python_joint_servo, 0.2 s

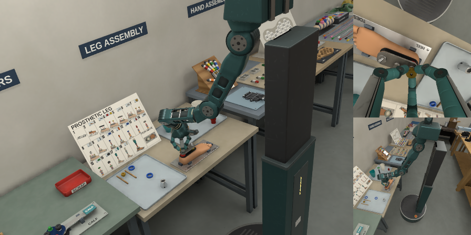R joints -18 20 57 -35 -96 -62, 454 54 101, 1 0 -100, 15 99 0, 17, tips 0 -17 151, 13 7 150, -17 10 151. Torso joints 835. Base. Camera -624 991 1119, 66 -57 -50, -71 -70 -14
arm.servo_j([-0.312, 0.358, 1.001, -0.620, -1.679, -1.075])
arm.gripper.move(0.017)
arm.move_thumb(0.000, -0.017, 0.151)
arm.move_index(0.013, 0.007, 0.150)
arm.move_middle(-0.017, 0.010, 0.151)
torso.move(0.835)
base.move(0.000, 0.000, 0.000)

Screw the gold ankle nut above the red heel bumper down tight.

arm.servo_j([-0.269, 0.478, 0.800, -0.449, -1.817, -0.699])
arm.gripper.move(0.022)
arm.move_thumb(0.000, 0.012, 0.131)
arm.move_index(-0.021, -0.011, 0.122)
arm.move_middle(0.020, -0.012, 0.118)
